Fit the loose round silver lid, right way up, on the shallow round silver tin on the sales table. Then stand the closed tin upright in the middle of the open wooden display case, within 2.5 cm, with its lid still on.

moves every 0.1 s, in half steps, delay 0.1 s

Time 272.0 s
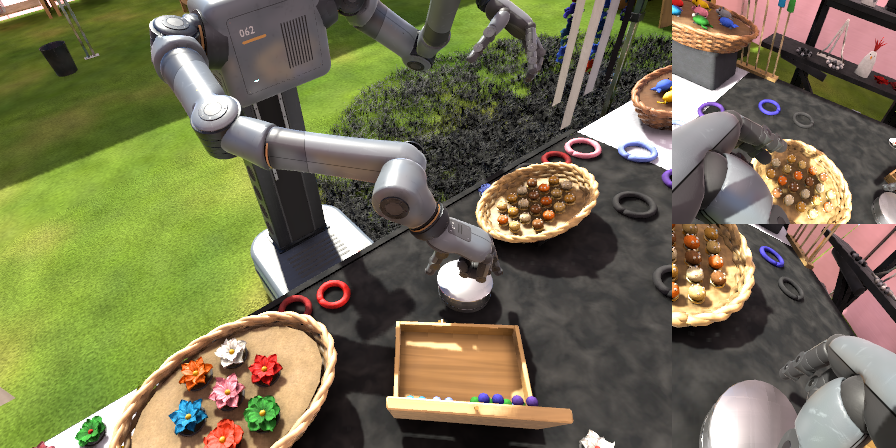C543 R539650372501600499598499479070t517487622i529602625m506543575r487540566e437591419 L571596459459566437410482539096t517513622i529394624m506393625r482393621e545626560

Rt500501500m500555544r497544553
Rm500554529r495561542
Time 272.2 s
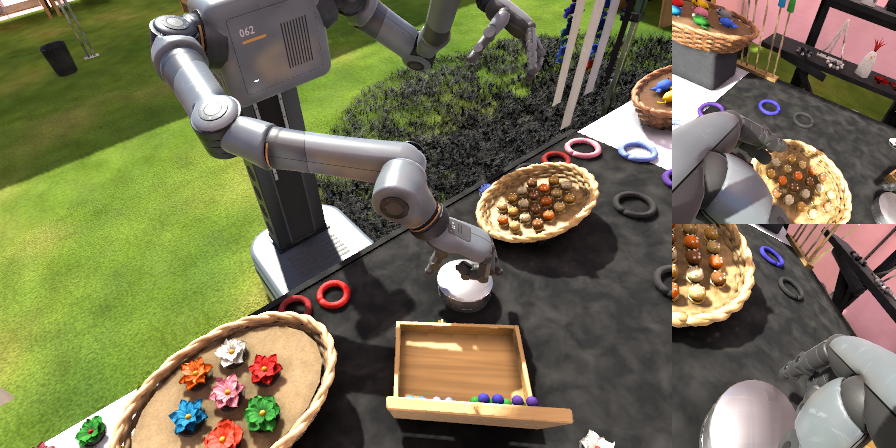C543 R539650372501600499598499479071t517486622i529602625m506546596r487538581e437591419 L571596459459566437410482539096t517513622i529394624m506393625r482393621e545626560

Rm500538509r496552518
Rm500519500r498528502
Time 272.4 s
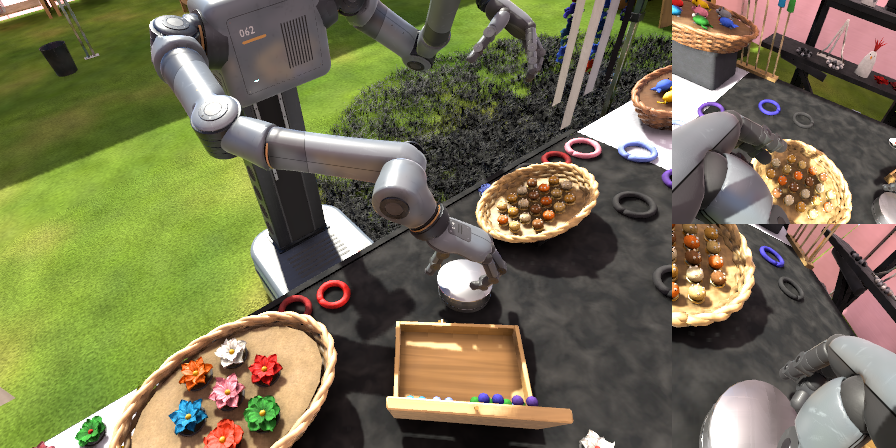C543 R539650372501600499598499479092t517487622i529602625m506588625r485575621e437591419 L571596459459566437410482539096t517513622i529394624m506393625r482393621e545626560

Rr499514498
hold
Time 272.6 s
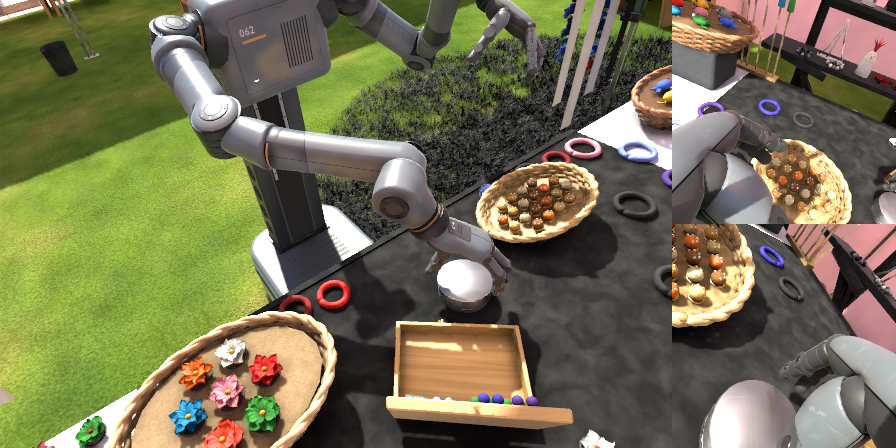C543 R539650372501600499598499479096t517488622i529602625m506602625r483599623e437591419 L571596459459566437410482539096t517513622i529394624m506393625r482393621e545626560

R500502504492498503500
R501504510477494506500t500499500
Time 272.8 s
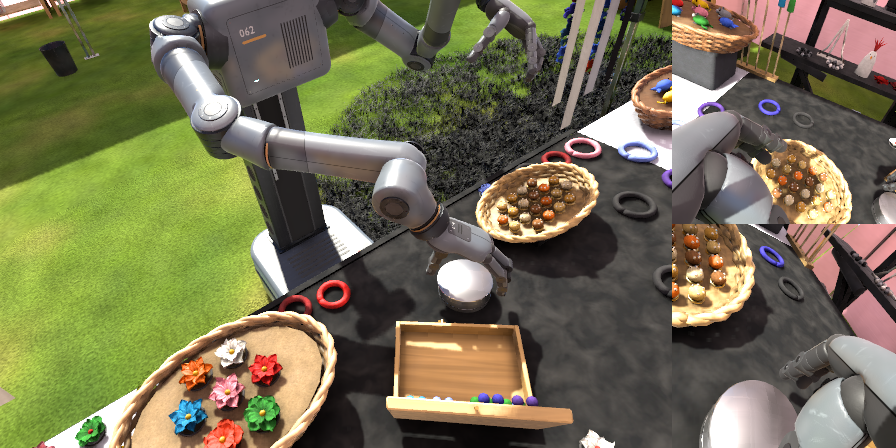C543 R539650372501600499598499479096t517488622i529602625m506606625r482605622e437591419 L571596459459566437410482539096t517513622i529394624m506393625r482393621e545626560

R501510514467492507500
R502514516464492506500
